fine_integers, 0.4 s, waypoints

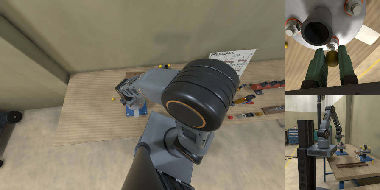R 169 350 1000, -1 0 -100, -41 -91 1, 20. Base. Head 22 65. Camera -4 189 1589, 39 16 -91, 37 -93 0
16895,34978,100039,30682,-6514,-66,2013,0,0,0,3842,11351

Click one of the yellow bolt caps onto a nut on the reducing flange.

16892,35008,98468,30681,-6523,-70,41,6,0,1,3839,11349
